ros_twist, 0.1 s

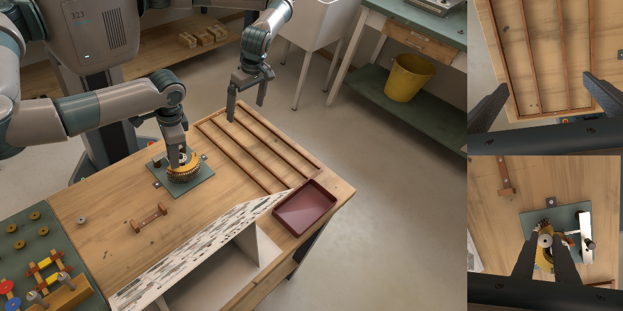R 554 -38 108, 0 0 -100, -95 32 0, 24. L 520 282 112, 0 0 -100, 0 -100 0, 128. Base. Camera 1067 -339 821, -44 48 -76, 66 75 9

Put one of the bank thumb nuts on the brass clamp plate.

right_twist: {linear: {x: 0.001, y: -0.003, z: -0.023}, angular: {x: 0.00, y: 0.00, z: 0.00}}
right_gripper: {position: 0.014}
left_twist: {linear: {x: 0.000, y: 0.000, z: 0.000}, angular: {x: 0.00, y: 0.00, z: 0.00}}
left_gripper: {position: 0.128}
cmd_vel: {linear: {x: 0.000, y: 0.000}, angular: {z: 0.00}}
